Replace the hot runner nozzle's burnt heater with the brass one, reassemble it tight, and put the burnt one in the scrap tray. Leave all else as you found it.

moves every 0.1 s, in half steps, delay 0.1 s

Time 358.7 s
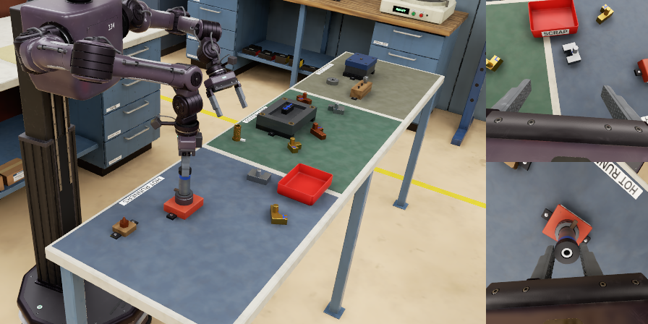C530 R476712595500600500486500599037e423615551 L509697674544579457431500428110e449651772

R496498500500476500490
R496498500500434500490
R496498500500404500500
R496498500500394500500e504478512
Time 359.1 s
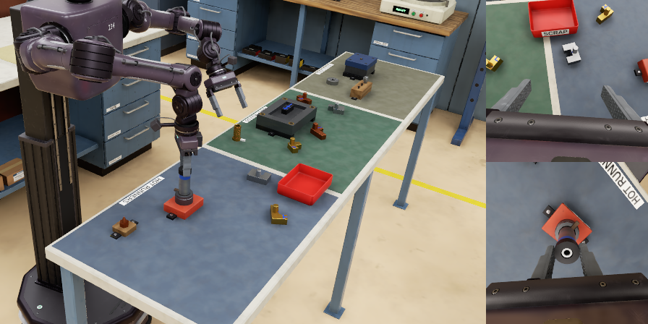C530 R476712595500600500455500589037e423614551 L509697674544579457431500428110e449651772

R496498500500394500500
R496498500500394500500
R496498498500394500500e506476516
R496498498500394500500
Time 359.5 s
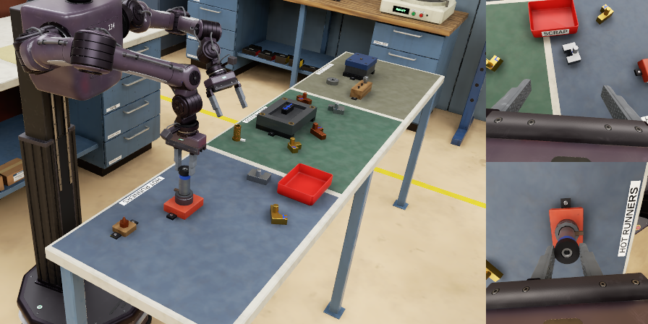C530 R476712595500600500404500529037e423608554 L509697674544579457431500428110e449651772

R496498498500396500500
R496498498500396500500e504492510
R496498500500394500500
R496498500500394500500e504504502
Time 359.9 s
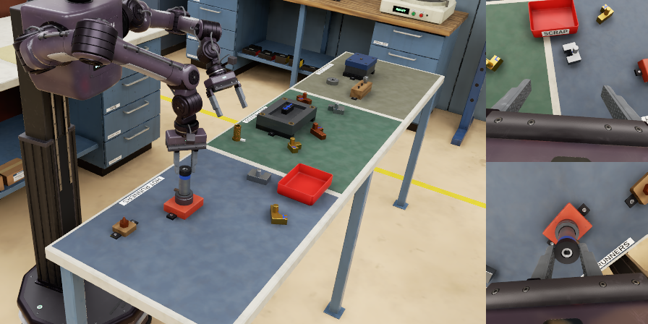C530 R476712595500600500412500452037e424605556 L509698674544579457431500428110e449651772

R496498500500394500500
R496498498500394500500e504506502
R496498498500394500500
R496498498500396500500e504508500
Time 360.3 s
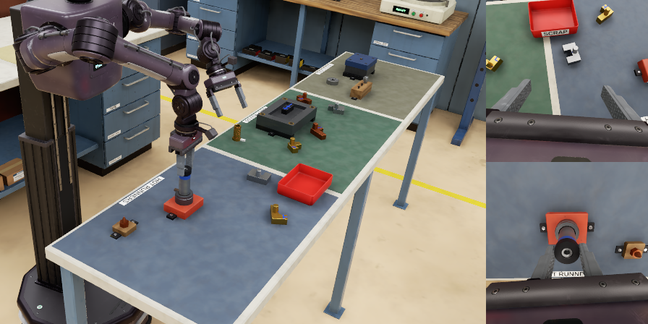C530 R476712595500600500474500403037e424605556 L509698674544579457431500428110e449651772

R496498500500394500500
R496498500500394500500e504504502
R496498500500394500500
R496498500500394500500e504500504
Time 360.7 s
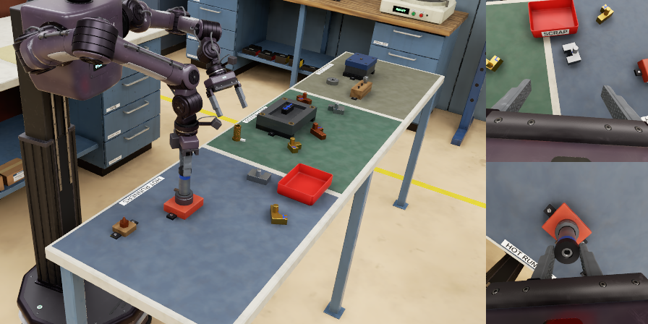C530 R476712595500600500551500414037e424605556 L509698674544579457431500428110e449651772

R496498500500394500500
R496498500500394500500e502504500
R496498500500394500500
R496498500500396500500e502506498
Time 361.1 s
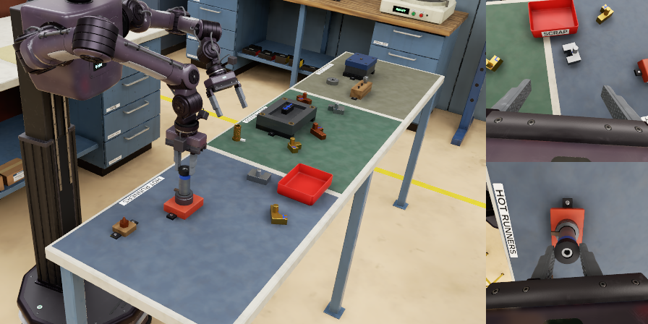C530 R476712595500600500597500477037e424604556 L509698674544579457431500428110e449651772

R496498500500396500500
R496498500500394500500
R496498500500418500500
R496498500500460500500
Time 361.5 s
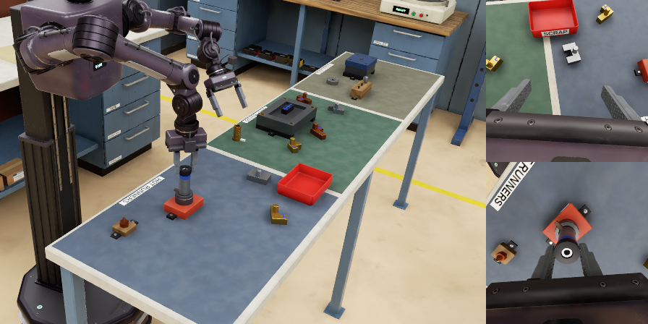C530 R476712595500600500585500552037e424602558 L509697674544579457431500428110e449651772

hold
hold
R496498500500502500510
R496498500500502500509
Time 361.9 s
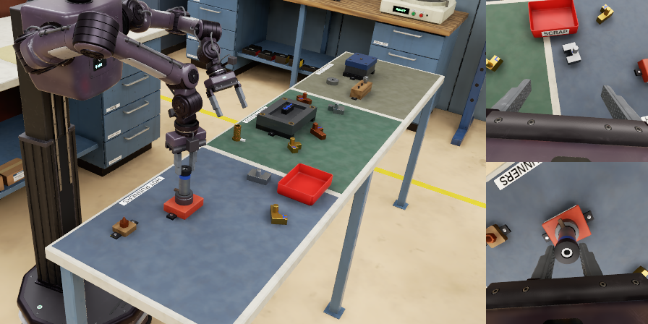C530 R476712595500600500580500560037e424602558 L509697674544579457431500428110e449651772

hold
hold
R498500498500508500500
R500500498500544500500
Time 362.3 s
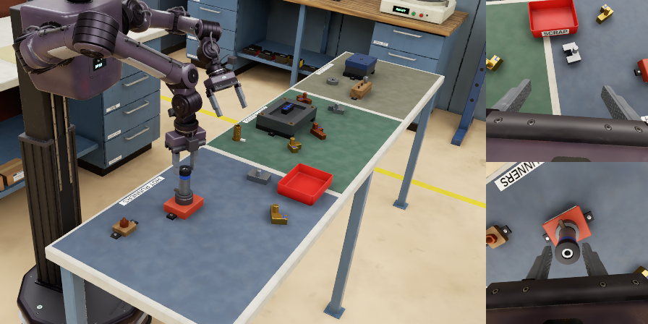C530 R476712595500600499581501559046e424602558 L509697674544579457431500428110e449651772

R498498498500584500500
R496498498500602500500
R496500498500604498500
R498500498500604498500
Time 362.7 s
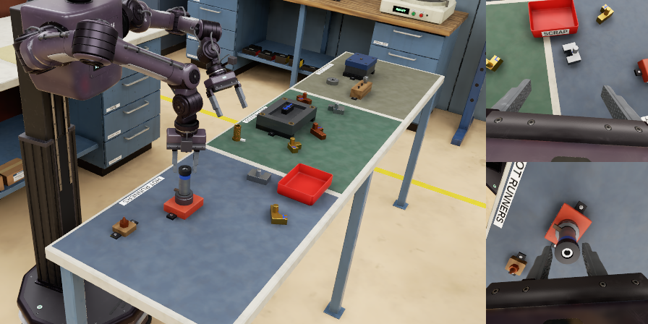C530 R476712595500600500600500492046e424607554 L509697674544579457431500428110e449651772

R498500498500604500500
R498498500500604500500
R498498500500604500500
R496498500500604500500e500518494
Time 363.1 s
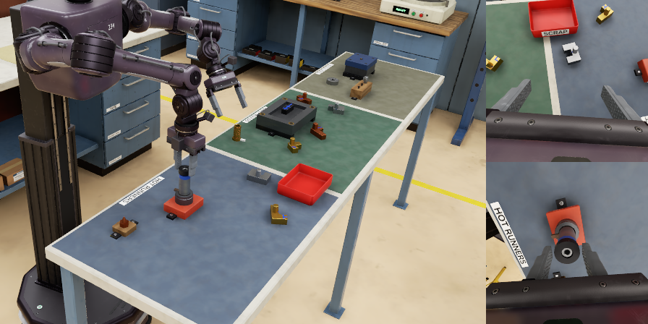C530 R476712595500600500565500424046e423613552 L509697674544579457431500428110e449651772

R496500498500604500500
R498498498500604498500
R498500500500604500500e504504502
R496500500500604500500
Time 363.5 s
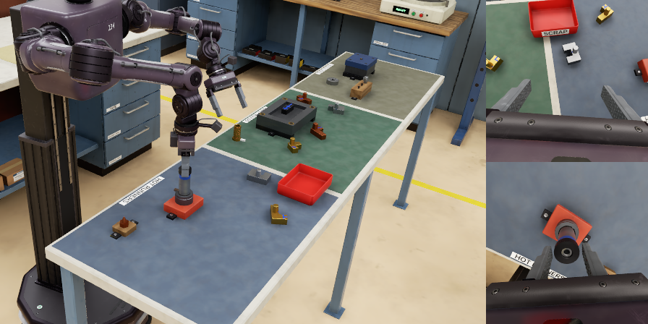C530 R476712595500600500491500400046e423616551 L509697674544579457431500428110e449651772

R498498500500604500500e502506500
R496498500500604500500e502494504
R498498498500604500500
R498500498500604500500e504500504
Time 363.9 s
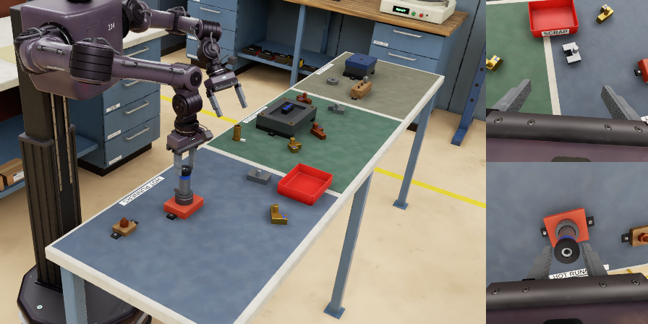C530 R476712595500600500423500436046e423616550 L509697674544579457431500428110e449651772

R496500498500604500500e504498504
R496498500500604500500e504500504
R498498500500604500500e504500504
R498498500500604500500
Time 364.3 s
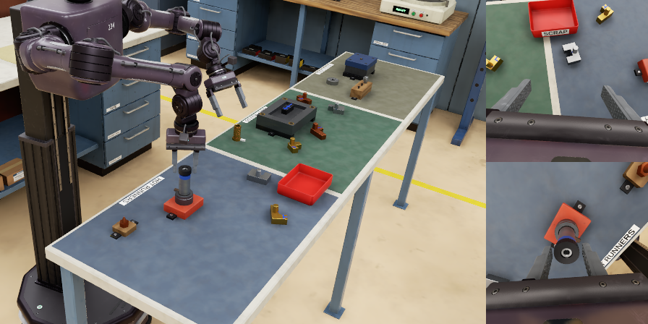C530 R476712595500600500401500510046e423616550 L509697674544579457431500428110e449651772

R498498500500604500500e504500504
R496500498500604500500e504494506
R496500498500604500500
R498498500500604500500e502504500
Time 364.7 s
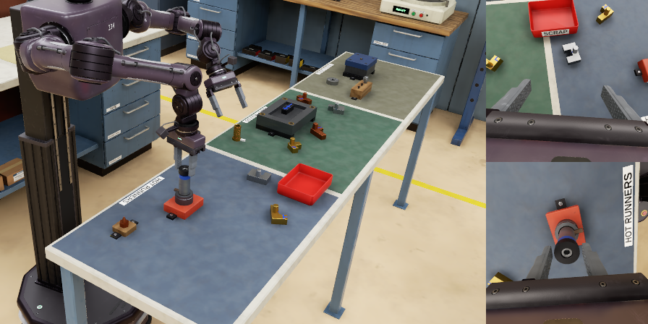C530 R476712595500600500437500578046e423617550 L509697674544579457431500428110e449651772

R498500498500598500500e504498504
R498498498500562500500
hold
R496500500
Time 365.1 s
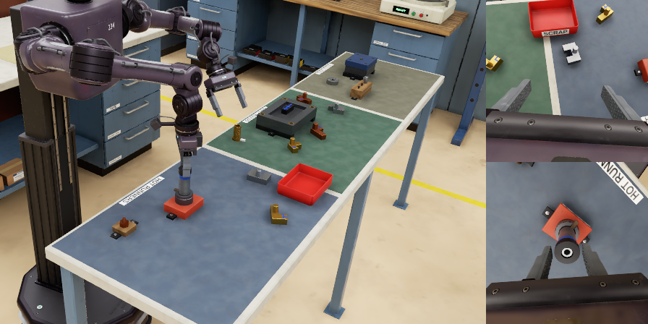C530 R476712595500600500480500598046e423616550 L509697674544579457431500428110e449651772

R496500500
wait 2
R496498498500500500460
R496498498500500500460
R498500500500500500460
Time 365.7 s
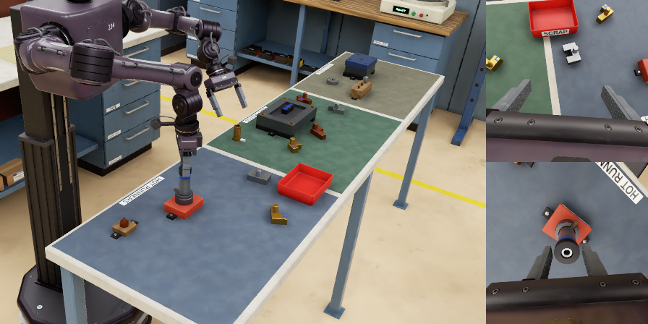C530 R476712595500600500479500598046e423616550 L509697674544579457431500428110e449651772

R498500500500500500460
R498500500500500500490
R498500500500500500490
R498500500500478498490
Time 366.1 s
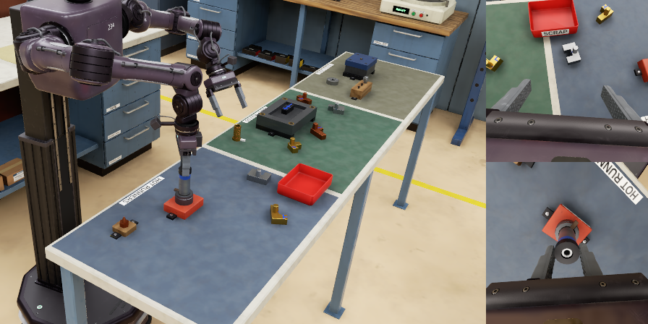C530 R476712595500600500479500598037e423616550 L509697674544579457431500428110e449651772

R498500500500436498500
R498500500500408500500e504480510
R498500500500398500500
R498500500500398500500
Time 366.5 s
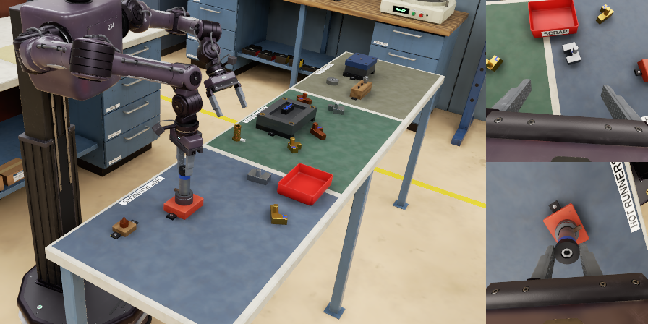C530 R476712595500600500427500568037e423613552 L509697674544579457431500428110e449651772

R498500500500398500500e504474514
R498500500500398500500
R496500500500398500500
R496500500500398500500
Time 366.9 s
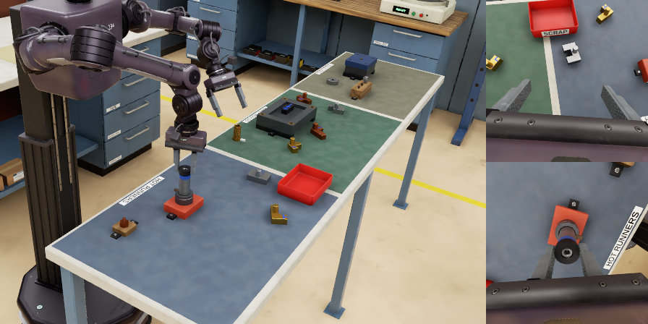C530 R476712595500600500400500498037e423608554 L509697674544579457431500428110e449651772

R496500500500398500500
R496500500500398500500e504492508
R496500500500396500500
R496500500500398500500e504500504
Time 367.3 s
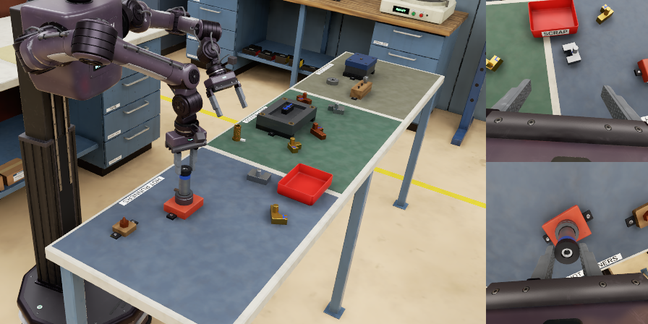C530 R476712595500600500430500428037e424605556 L509697674544579457431500428110e449651772

R496500500500398500500
R496500500500398500500e504508500
R496500500500398500500
R496500500500398500500e504508500
